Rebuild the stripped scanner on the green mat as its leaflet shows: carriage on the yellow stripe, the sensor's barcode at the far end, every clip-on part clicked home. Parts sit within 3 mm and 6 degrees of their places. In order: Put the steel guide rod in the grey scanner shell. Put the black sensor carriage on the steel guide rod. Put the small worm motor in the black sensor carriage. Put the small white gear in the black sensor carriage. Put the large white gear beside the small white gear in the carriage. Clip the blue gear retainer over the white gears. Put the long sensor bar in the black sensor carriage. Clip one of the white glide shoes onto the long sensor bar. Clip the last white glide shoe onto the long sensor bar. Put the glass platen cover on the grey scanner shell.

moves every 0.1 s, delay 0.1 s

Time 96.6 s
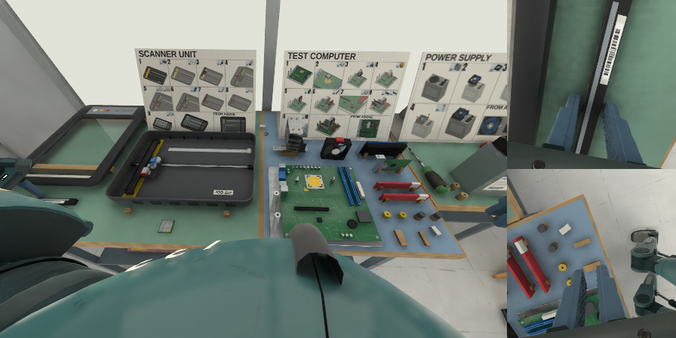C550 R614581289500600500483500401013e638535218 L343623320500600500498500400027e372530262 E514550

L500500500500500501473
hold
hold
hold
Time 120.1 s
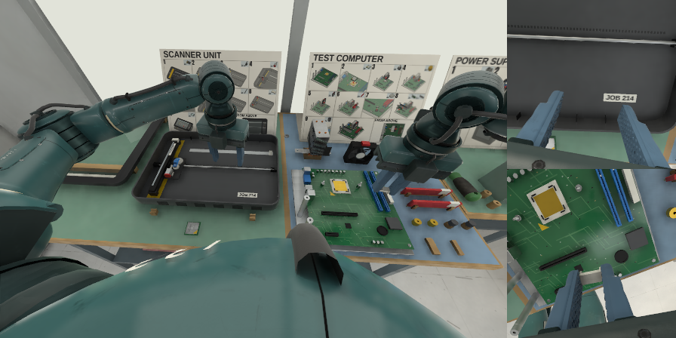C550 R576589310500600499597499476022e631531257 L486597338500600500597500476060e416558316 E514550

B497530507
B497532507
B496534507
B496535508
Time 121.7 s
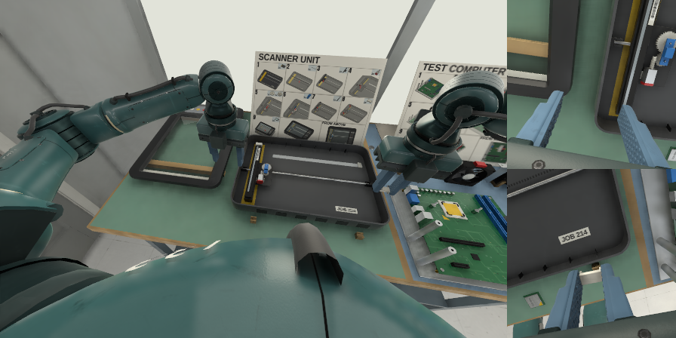C550 R576589310500600499597499476022e632531257 L486597338500600500597500476060e417558316 E514550

B495541510
B496540510
B496540509
B496538508
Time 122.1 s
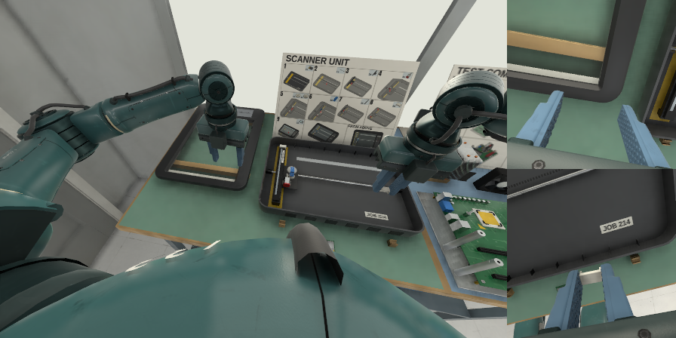C550 R576589310500600499597499476022e632531257 L486597338500600500597500476060e417558316 E514550

B496538508
L500500500 B497536509
B497534508
B497533508
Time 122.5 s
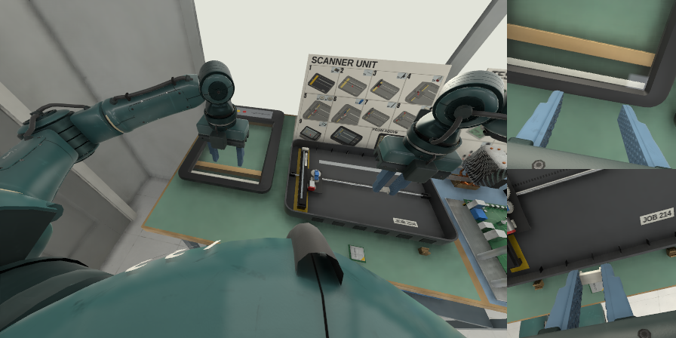C550 R576589310500600499597499476022e631531257 L486597338500600500597500476060e417558316 E514550

B496531507
B497530507
B497528506
B497526506
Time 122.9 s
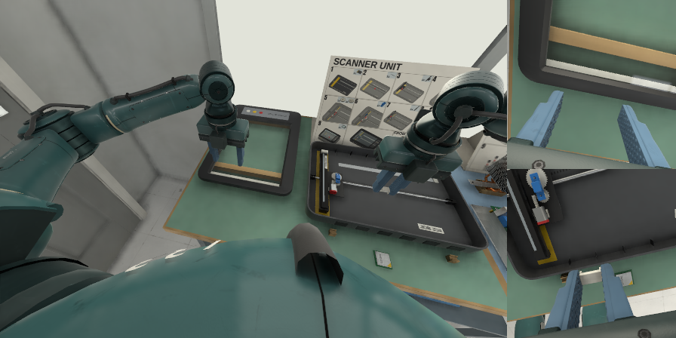C550 R576589310500600499597499476022e631531257 L486597338500600501597500476060e417558317 E514550

B497524506
B498522505
B498520505
B499518504
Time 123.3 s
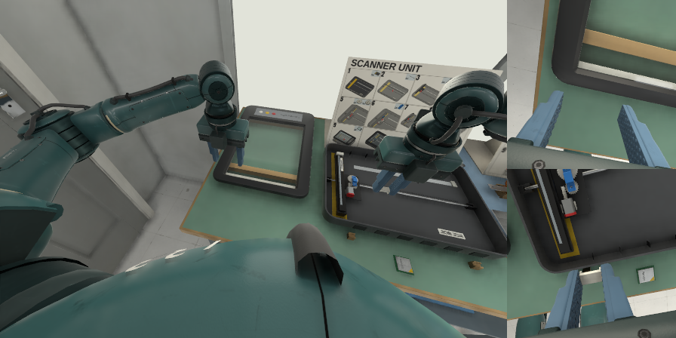C550 R576589310500600499597499476022e630531257 L486597338500600500597500476060e416558316 E514550

B499515503
B499513503
B499510503
B499507502
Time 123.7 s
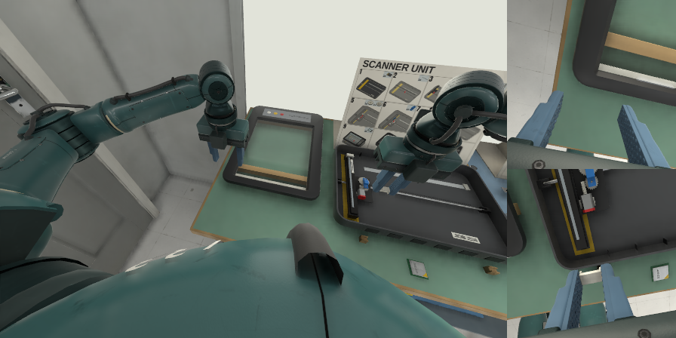C550 R576589310500600499597499476022e630531257 L486597338500600500597500476060e416558317 E514550

B499505501
hold
hold
hold
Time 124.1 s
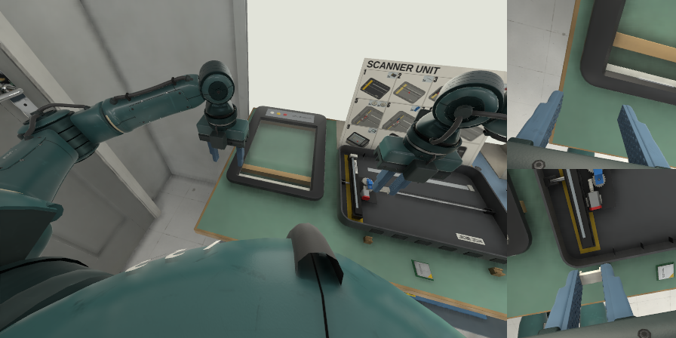C550 R576589310500600499597499476022e629531258 L486597338500600500597500476060e415558317 E514550

hold
hold
R500501500
R500509500
R499520501
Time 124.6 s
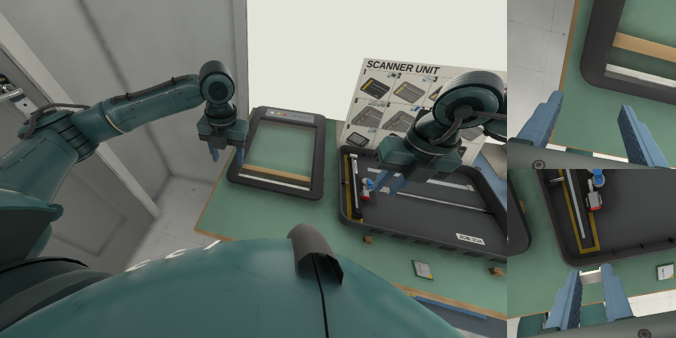C550 R576589310500600499597499476022e629531258 L486597338500600500597500476060e415558317 E514550

R498534502500501500500
R498542502
R497542502
R497538502
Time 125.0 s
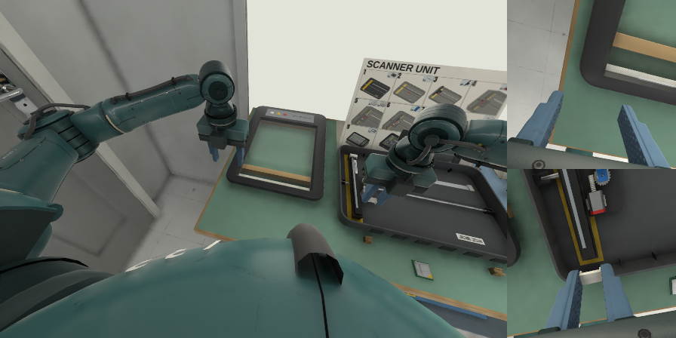C550 R575604311501600499597499475022e629536260 L486597338500600500597500476060e415558316 E514550

R499527501501501500500
R499518500
R499508500
hold
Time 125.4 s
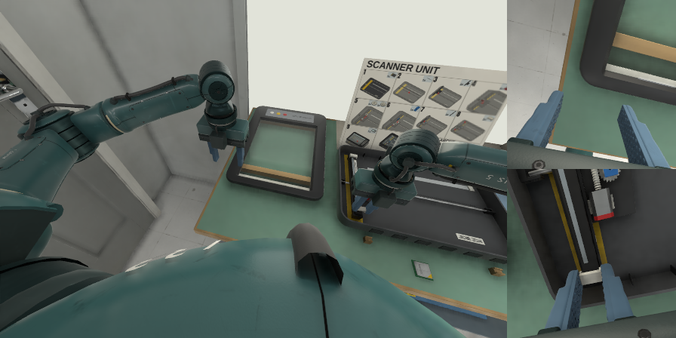C550 R575615311500600500597499475022e628542261 L486597338500600500597500476060e415558317 E514550

hold
R501502501
R501504502499500501500
R500506501
R500506500500500500500
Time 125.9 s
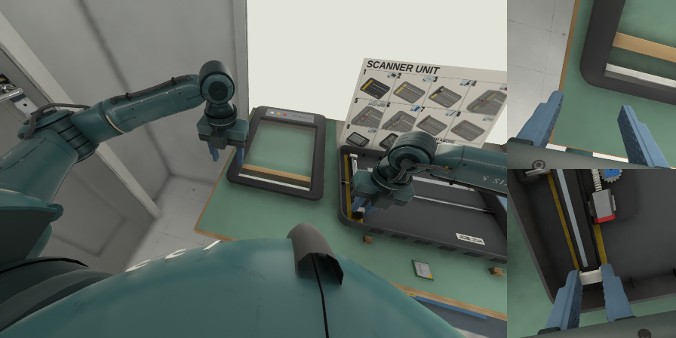C550 R575616312500600499597500475022e627543262 L486597338500600500597500476060e415558317 E514550

R500507500
R500506500
hold
hold
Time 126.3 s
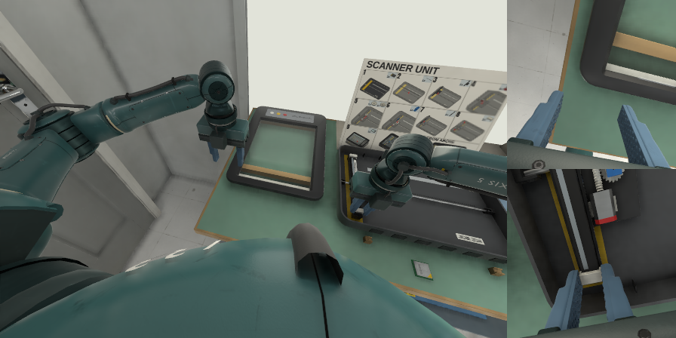C550 R575617312500600499597500475022e627543262 L486597338500600501597500476060e415558317 E514550

R500501500
R500497500e500495501
R500496500
hold
hold
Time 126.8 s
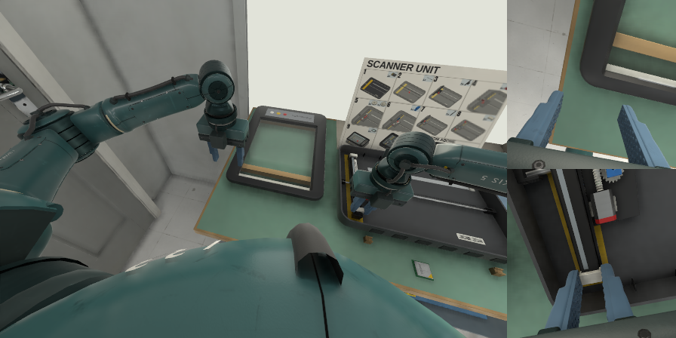C550 R575616312500600499597500475022e627542262 L486597338500600500597500476060e415558317 E514550

hold
R500502500
R500503500500500500514
R500502500500500500506
R500501500
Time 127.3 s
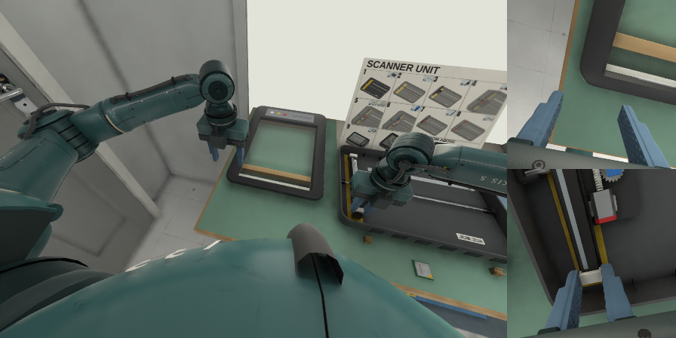C550 R575617312500600499597500475026e627542262 L486597338500600500597500476060e415557317 E514550

hold
hold
hold
R500490500 L502502508
R500479501 L503504516
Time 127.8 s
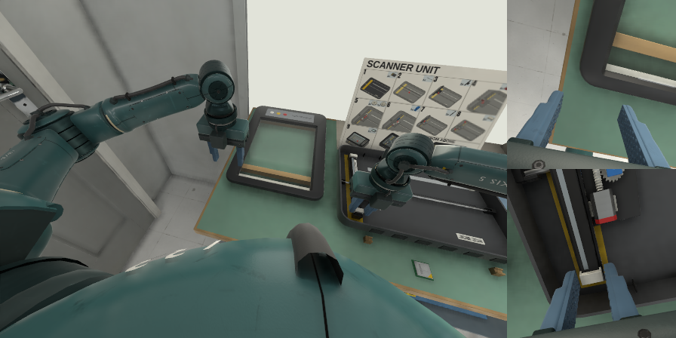C550 R575617312500600499597500475028e627542262 L486597338500600500597500476060e415558317 E514550

R499467509502500500500 L505506524500501500500
R496464518504500499500 L506507528
R492472534509500497500 L507507531
R489487548514500496532 L507508529500501500500
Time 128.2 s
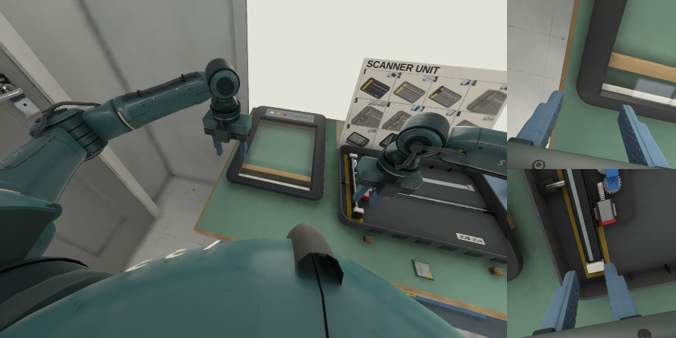C550 R574605315500600502597500475028e627538263 L487599347500600500597501475060e419558318 E514550

R487494556516500496500 L506512526
R488496557516500496500e479497527 L504515521
R488496556517500496500 L502517512
R487496556517500495500 L502516505e502503499
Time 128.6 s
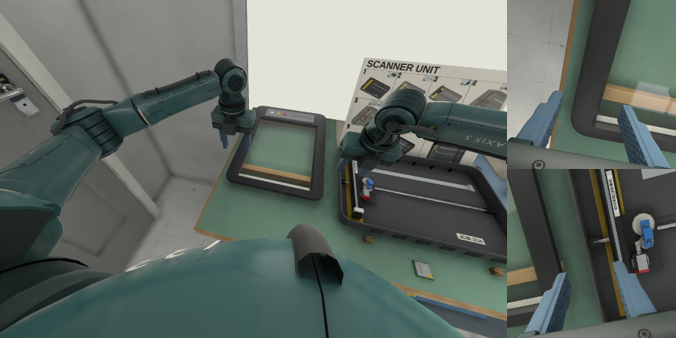C550 R569600337506597523597500475051e619536273 L490604358499600500597501474060e425558321 E514550

R488496557517500495500 L500510502
R489497558517500496500 L500504501
R493499557515500496500
R497500556513500497500
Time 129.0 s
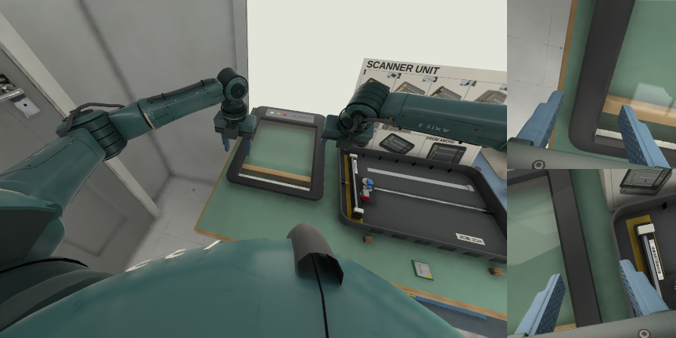C550 R564599361512589545597500474060e609537283 L490609359499600500597501474060e426560320 E514550

R503502555508500498500
R509506553
R513510549
R513515543
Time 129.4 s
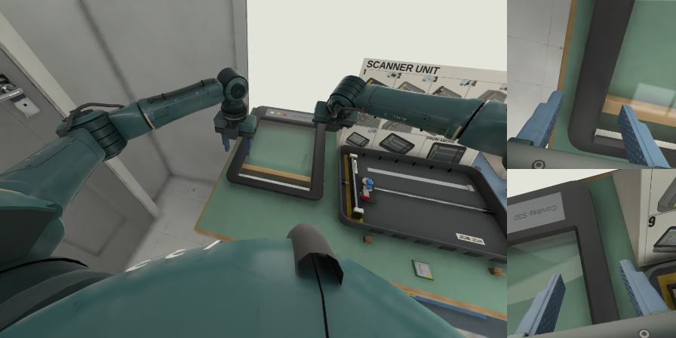C550 R564599384515583554597500474060e596541292 L490609359499600500597501474060e426560320 E514550

R510516531
R507516520
R504511510
hold
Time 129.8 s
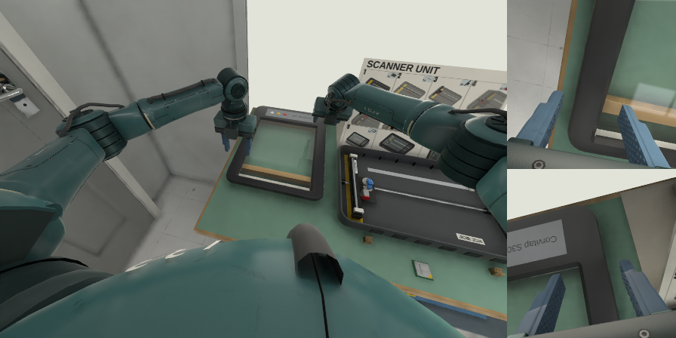C550 R568605397515583555597500474060e582547297 L490609359499600500597501474060e426560320 E514550

hold
R500501500
hold
hold
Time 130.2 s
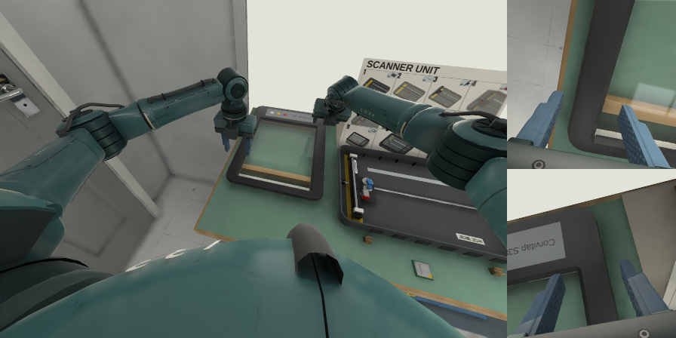C550 R568606398515582555597500474060e581548297 L490609359499600500597501474060e426560320 E514550

R500507500 L500507500
R499514501 L500515500
R498518501 L500520500
R499516501 L500518500
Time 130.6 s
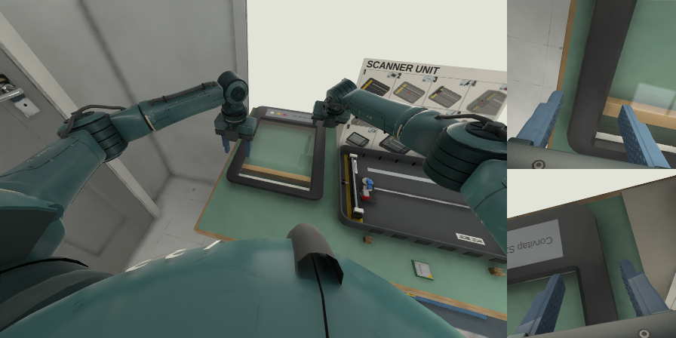C550 R568609399515582555597500474060e579550297 L490612359499600500597501474060e426561320 E514550

R500513499 L500513500
R500508500 L500509500
hold
hold
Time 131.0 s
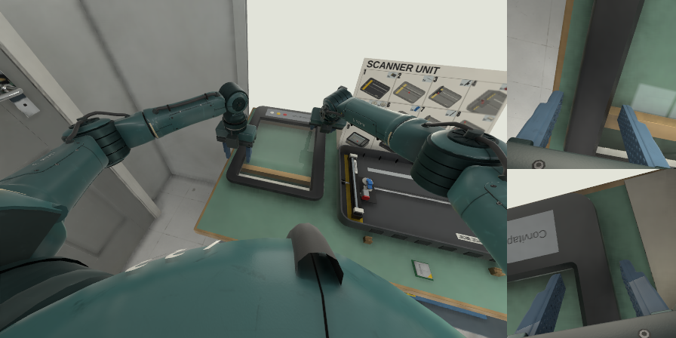C550 R568615399515582555597500474060e577553297 L490618359499600500597501474060e426564319 E514550

hold
R500500500500500500460 L500501500500500500460
R500500500500500500460 L500501500500500500460
R500500500500500500460 L499501500500500500460
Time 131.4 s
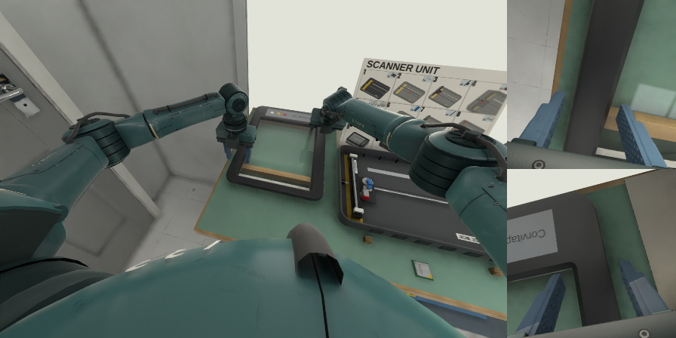C550 R568615399515582555597500474056e577553297 L490618359500600500597500474052e426564319 E514550

R500500500500500500460 L499501500500500501460
R500500500500500500460 L500501500500500500460
R500500500500500500490
R500500500500500500490
R500500500500500500490
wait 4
R500492500 L500493500
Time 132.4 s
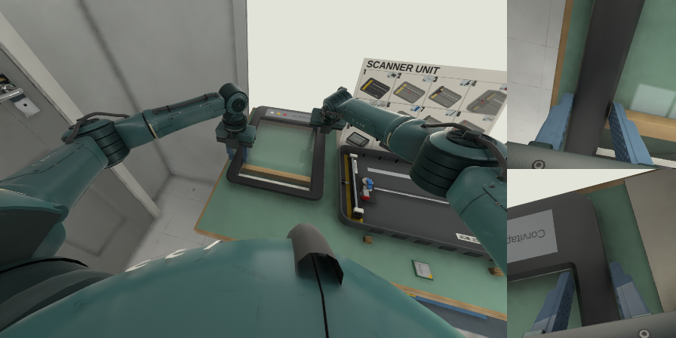C550 R568615399515582555597500474040e577553297 L490618359500600500597500474040e426564319 E514550

R500484499 L499484499
R499476495500501500500 L497476496500501500500
R497474486501502500500 L494476491501502500500
R496481472501505500500 L489482485501505500500
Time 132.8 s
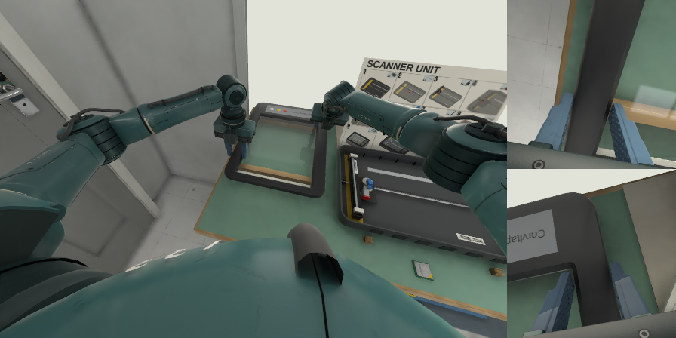C550 R567609397515583554596500474040e580549297 L489611358500600500596500473040e425562319 E514550

R494490459500507500500 L484490480501507500500
R492496451500508500500 L482496476500509500500
R492498450500509501500 L482498475500509500500
R493499448500509501500 L484498477500510500500
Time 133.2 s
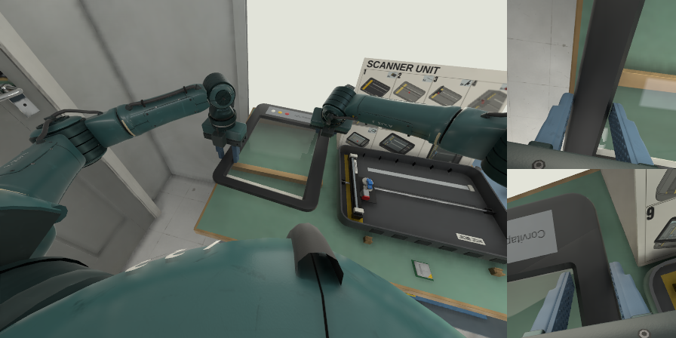C550 R565606380522582553593499463040e595543292 L483608350500600500593500464040e417561316 E514550

R496498448500511501500 L486499481500511500500
R499498457500512500500 L490499495500513500500
R501499468500514501500 L493499510500514500500e497494500
R502499474500514501500 L495499520500515500500e502492504
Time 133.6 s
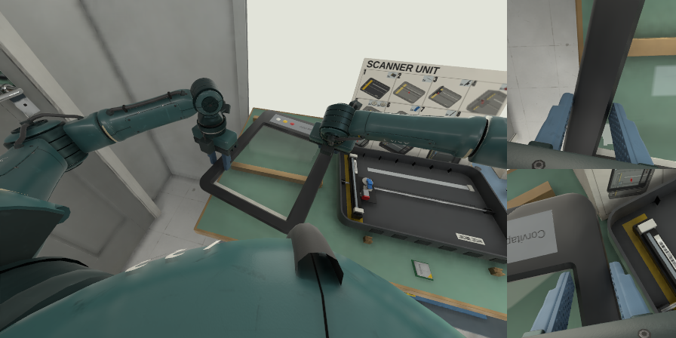C550 R564606361530582549585499448040e603541288 L478608345500600500586500448040e410560313 E514550

R501499474500515501500 L497499521501515500500
R500498475500514500500 L499499520501515500500
R499499475500514500500 L500499521501515499500
R497499475500515500500 L501499521501515500500
